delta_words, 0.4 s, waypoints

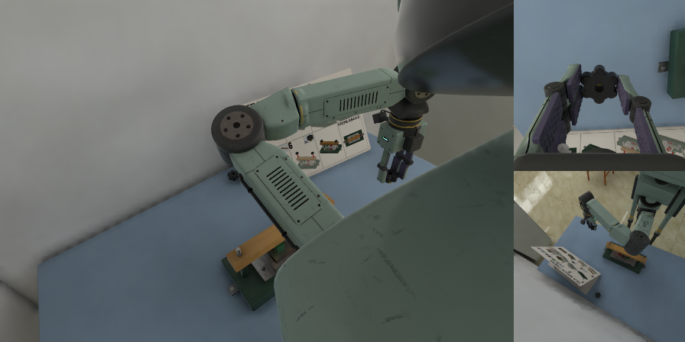R 282 506 529, 0 100 1, -93 1 -37, 40. Base. Camera 665, -8 65 75, 99 12 0

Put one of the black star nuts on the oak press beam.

R left 87 up 27 near 22 ccw 33 close 12 B500500500
